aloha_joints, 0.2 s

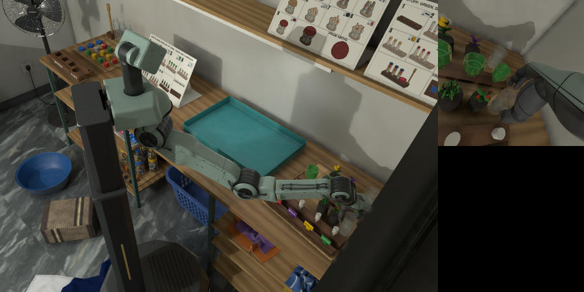R joints 33 55 53 17 -74 -27, 786 -367 115, 0 0 -100, 100 -9 0, 71, tips 19 11 149, 31 101 150, 8 101 150, -13 48 80. Torso joints 564. Base. Camera -116 -1086 1400, 28 68 -68, 93 -36 3
[0.574, 0.960, 0.919, 0.297, -1.300, -0.477, 0.61, 0.019, 0.011, 0.149, 0.031, 0.101, 0.150, 0.008, 0.101, 0.150, -0.013, 0.048, 0.080, 0.564, 0.000, 0.000, 0.000]

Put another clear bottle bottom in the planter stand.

[0.572, 0.953, 0.886, 0.292, -1.265, -0.487, 0.50, 0.019, 0.019, 0.149, 0.031, 0.093, 0.150, 0.008, 0.092, 0.150, -0.013, 0.049, 0.079, 0.564, 0.000, 0.000, 0.000]
